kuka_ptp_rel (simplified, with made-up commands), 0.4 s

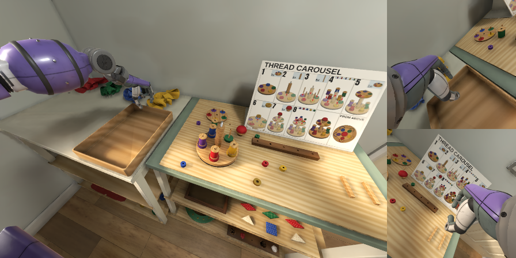R joints 102 71 -43 105 -102 83 -161, 534 -345 231, 0 0 -100, 99 17 0, 12, tips 17 28 106, 18 66 108, 6 43 74, -10 40 66. L joints 139 71 -111 86 97 -48 -1, 590 395 125, 0 0 -100, -97 26 0, 26, tips 15 -18 124, 16 -75 126, 6 -43 74, -10 -40 66. Torso joints 331. Base. Head 20 43. Camera 190 28 436, 69 24 -68, 33 -94 0

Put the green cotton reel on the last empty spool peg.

R: PTP_REL {A1 0.13, A2 -0.02, A3 0.06, A4 -0.07, A5 0.05, A6 0.12, A7 -0.05}
R: GRIP(12.4)
L: PTP_REL {A1 -0.05, A2 -7.92, A3 -1.90, A4 4.74, A5 -8.32, A6 2.36, A7 16.45}
SET_torso({t1 -0.9})
